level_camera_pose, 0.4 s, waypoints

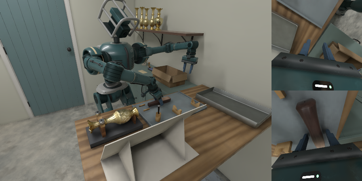R 183 517 811, 40 89 21, -47 0 88, 60. L 432 343 1010, -1 100 0, -73 -1 69, 42. Base. Camera 1379, 1 46 89, 100 -2 0
R546629453540589521453500588060 L608586503499600500427499569042 B500500500

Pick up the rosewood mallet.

R546629453540589521453500588020
